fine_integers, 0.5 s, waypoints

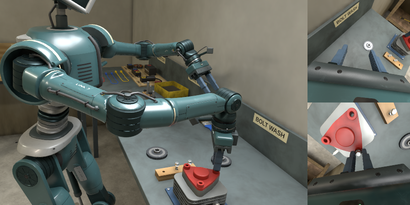R 580 -148 129, -1 1 -100, -6 100 1, 19. L 556 216 249, 61 -36 -71, -51 -86 -1, 60. Base. Camera 494 -891 606, -14 92 -37, 98 17 5
58017,-14764,12944,1000,-31274,-136,1897,55641,21569,24872,26347,-7348,11014,5996,0,0,0

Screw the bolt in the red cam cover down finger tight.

58050,-14794,12904,-2293,-31208,-150,0,55635,21566,24871,26385,-7223,11049,5996,-11,25,1
